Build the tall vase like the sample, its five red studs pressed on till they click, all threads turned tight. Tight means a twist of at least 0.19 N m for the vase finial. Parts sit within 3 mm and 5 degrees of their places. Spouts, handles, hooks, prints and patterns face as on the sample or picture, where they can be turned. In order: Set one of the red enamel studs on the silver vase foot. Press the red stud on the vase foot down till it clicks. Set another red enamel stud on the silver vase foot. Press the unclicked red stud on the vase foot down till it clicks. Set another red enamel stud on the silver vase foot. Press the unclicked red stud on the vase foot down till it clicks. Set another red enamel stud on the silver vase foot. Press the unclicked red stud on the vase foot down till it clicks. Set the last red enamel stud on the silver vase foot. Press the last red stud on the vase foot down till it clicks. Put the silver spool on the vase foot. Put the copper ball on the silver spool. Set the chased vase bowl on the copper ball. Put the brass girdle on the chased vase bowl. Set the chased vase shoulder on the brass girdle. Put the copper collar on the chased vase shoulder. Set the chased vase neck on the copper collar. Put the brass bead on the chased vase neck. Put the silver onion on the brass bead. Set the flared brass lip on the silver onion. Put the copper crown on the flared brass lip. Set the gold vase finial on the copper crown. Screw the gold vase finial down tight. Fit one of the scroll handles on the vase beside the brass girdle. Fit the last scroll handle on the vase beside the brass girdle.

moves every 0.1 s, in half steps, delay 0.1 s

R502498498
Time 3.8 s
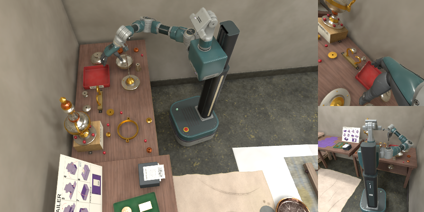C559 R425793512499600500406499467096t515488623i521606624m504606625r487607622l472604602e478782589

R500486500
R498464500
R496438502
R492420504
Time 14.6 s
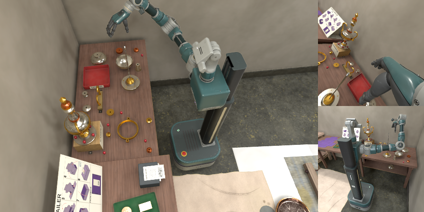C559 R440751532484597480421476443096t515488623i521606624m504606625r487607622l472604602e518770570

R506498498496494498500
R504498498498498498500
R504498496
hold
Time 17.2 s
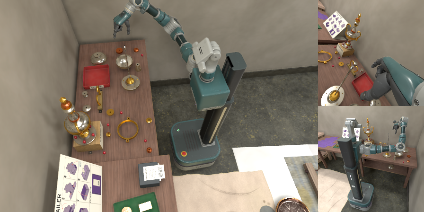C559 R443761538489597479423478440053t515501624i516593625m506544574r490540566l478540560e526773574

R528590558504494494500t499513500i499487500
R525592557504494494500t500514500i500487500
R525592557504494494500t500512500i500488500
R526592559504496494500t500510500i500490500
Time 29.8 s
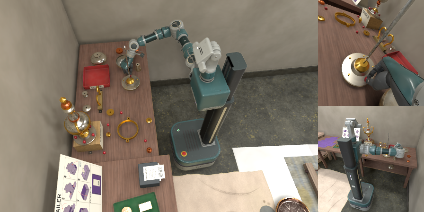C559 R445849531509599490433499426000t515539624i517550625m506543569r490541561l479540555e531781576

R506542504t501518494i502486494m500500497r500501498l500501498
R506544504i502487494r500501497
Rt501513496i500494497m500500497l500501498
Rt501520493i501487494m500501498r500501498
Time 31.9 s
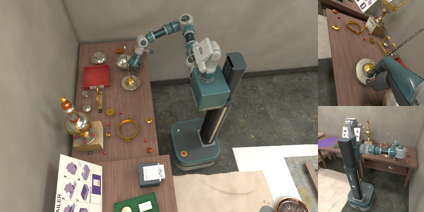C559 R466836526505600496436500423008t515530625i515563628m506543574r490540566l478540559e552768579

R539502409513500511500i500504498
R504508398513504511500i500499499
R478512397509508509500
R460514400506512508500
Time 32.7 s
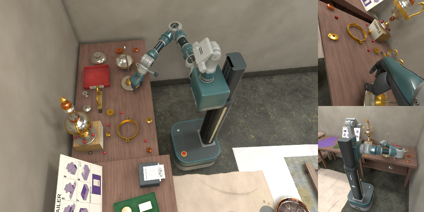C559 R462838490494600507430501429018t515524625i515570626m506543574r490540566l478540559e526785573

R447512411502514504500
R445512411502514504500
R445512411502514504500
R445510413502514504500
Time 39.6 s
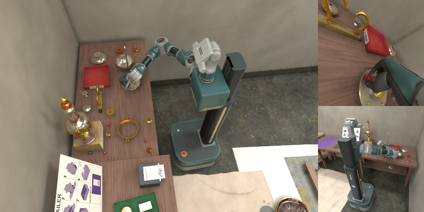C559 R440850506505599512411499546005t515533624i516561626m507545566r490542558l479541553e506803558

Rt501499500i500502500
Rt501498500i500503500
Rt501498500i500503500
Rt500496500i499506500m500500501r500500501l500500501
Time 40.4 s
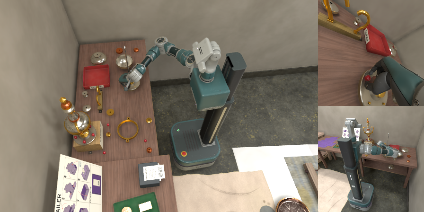C559 R440851506506599512411499546014t515526625i515567625m507545568r490542561l478541554e506802558

R502482498i500499500m500499504r500500502l500499504
R502470498r500500502l500500502
R502476498l500500502
Rr500499501
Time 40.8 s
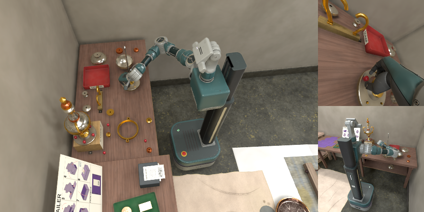C559 R440847506505599512411499546013t515527625i515567625m507544573r490542564l479539559e506801558

Rm499500501r500499501
Rt500504500i500497500r500499502
Rt500506500i501495500r500499501
hold
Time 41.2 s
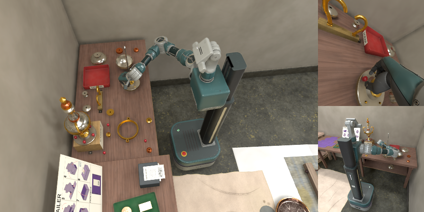C559 R440847506505599512411499546010t515529625i515565625m506543574r490541566l479539559e506801558

Rt499506500i500495500
Rt500505500i500495500
Rt500505500i500495500
Rt500506500i500495500
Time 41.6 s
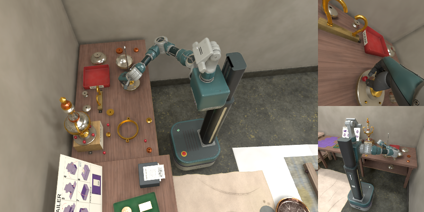C559 R440847506505599512411499546000t515537625i516558626m506544574r490540566l479539559e506801558

Rt500505500i501495500
Rt500505500i501495500
Ri501495500
Rt500506498i500495498m500500499r500500499
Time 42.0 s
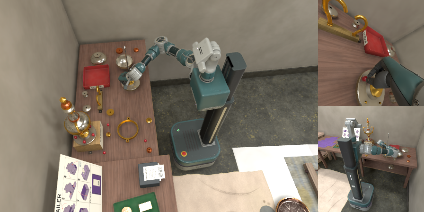C559 R440847506505599512411499546000t515541625i517554626m506544574r490540566l479539559e506801558

Rt501512496i502490496m501500497r500500497l500500498
Rt501511496l501500497
Rt501506498i501495498m500500497r500500497
Rt500505498i500496499m500500497r500500497l501501497
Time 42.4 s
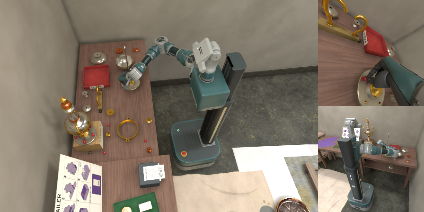C559 R440847506505599512411499546000t515543624i517554626m506544571r490540563l479539557e506801558

R502500500m500500497r500501498
R504508500t500504498l500501499
R504516500r500501499
R504522502
R504528504t501509497i501493497
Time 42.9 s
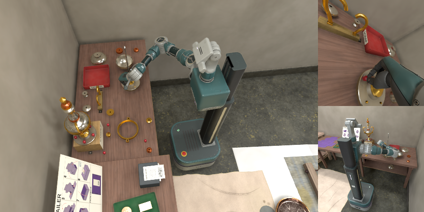C559 R440848506505599512411499546000t514542624i517553626m506544568r490541561l479540555e506802558

R506536504
R506542504t502510498
R506542504t502511498i501492498
Rt503512497i502491497
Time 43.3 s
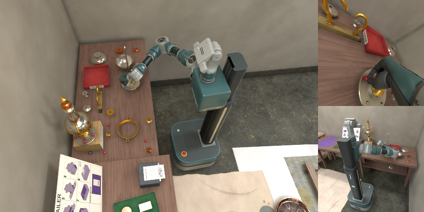C559 R440849506503599512411497546000t513541625i516553625m507544568r490541561l479540555e507802559

hold
Rt503514496i502489496m500500498r499501499l500500499
Rt503515495i502488495r499501498l500501498
R504542504t503516495i502487495m500500497
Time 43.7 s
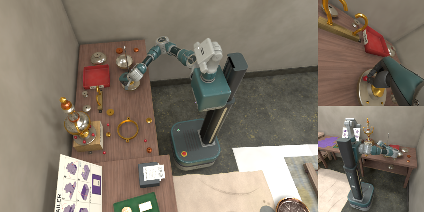C559 R440849506503599512411497546000t513542625i517553625m507544567r490542559l478541554e507802559

Rt503517494i502485494m500501498r500501498l500501498
Rt504518493m500501498r500501498
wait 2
R506516506m500500498r500501499l500500499
R504490502
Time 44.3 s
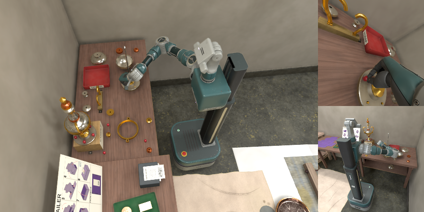C559 R440849506503599512411498546000t513542625i516552625m507545564r490543557l478542552e507802559

R499462486500498498500t503516494r500500499
R492440462498496502500t503513496i502489496
R484454429494494504500t503506498i501495498m500500502r500499501l501499501e458500463
R472484408492492504500t502491500i499508500m500499507r500499504l501497503e449510447
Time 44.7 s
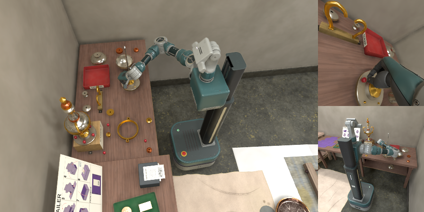C559 R439842503505599511410499545000t513543624i516552625m507545563r490543556l478542551e504801557

R468502398490490505500t502482500i499516500r500497507l501498507
R468504398490488505500t501482500i498516500m500499509r500498508
R468504398490488505500i499512500r500499505
R468504398490490505500m500499503r500500502l500500502
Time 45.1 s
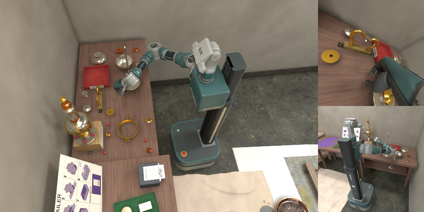C559 R432841482501600505408499538010t515529625i515565625m507543570r490540563l479539557e493805544

R468506398488490505500m500500501r500500501
R468506398488490505500r500500501e468508432
R468504398488490503500
R468502400488490503500
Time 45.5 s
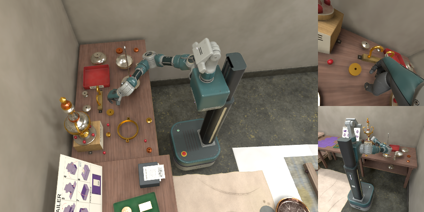C559 R425842460499600497405499531018t515524625i515570625m507543574r490540566l478539559e485808529

R470504402490490505500
R472504408490490505500
R477504423490492503500
R483502445492494502500
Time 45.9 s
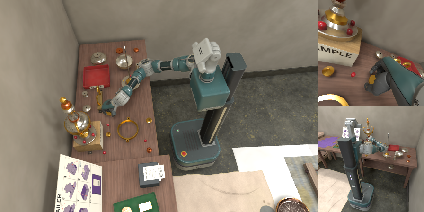C559 R418843439497599490403500524018t515524625i515570625m507543574r490540566l478539559e480809513

R492500472
hold
hold
hold
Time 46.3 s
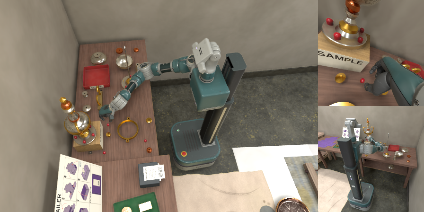C559 R415843432497599486402500521018t515524625i515570625m507543574r490540566l478539559e479810507

R502500498
hold
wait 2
R502520496t500503500i500499500e500502498
R500540494t501507499i501494499m500500499r500500499
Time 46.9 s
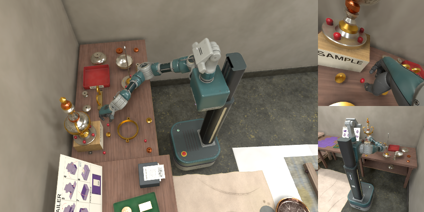C559 R415843431497599486402500521018t515524625i515570625m507543574r490540566l478539559e479810507

R500546494t500502500i500499500m499500500r500500501
R500542494t500506499i500495499m500500499r500500499
R502536494t499498500i499501500m500500501r500500501
R502528496t500498500
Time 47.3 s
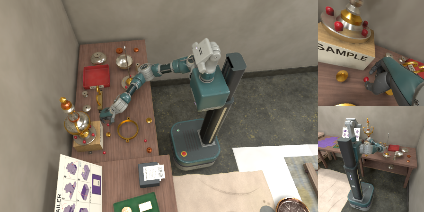C559 R415852430497599486402500521012t515528624i515567625m506543573r490540566l478539559e480813506

R502514496i500502501
hold
hold
Rt500502500i500498500
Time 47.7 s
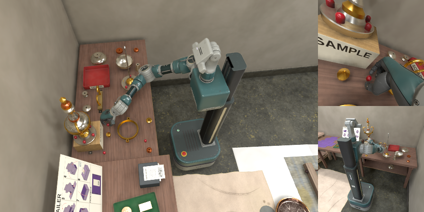C559 R415856430497599486402500521014t515526624i515568625m507543574r490540566l478539559e481814505

Rt500505500i500495500
hold
Rt500504500i500494500
Rt500503500i501493500
Rt500503500
